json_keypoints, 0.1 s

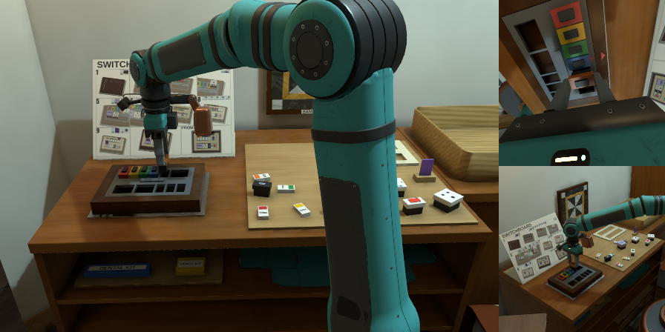R 523 478 871, 0 0 -100, 99 14 0, 44. Camera -379 145 1318, 88 11 -46, 12 -99 -1
{"arm": {"points": [522.9, 477.4, 990.7, 491.0, 473.3, 870.7, 554.2, 482.3, 870.6]}}

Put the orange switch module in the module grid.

{"arm": {"points": [522.5, 477.4, 988.4, 495.4, 473.9, 868.4, 549.1, 481.6, 868.3]}}
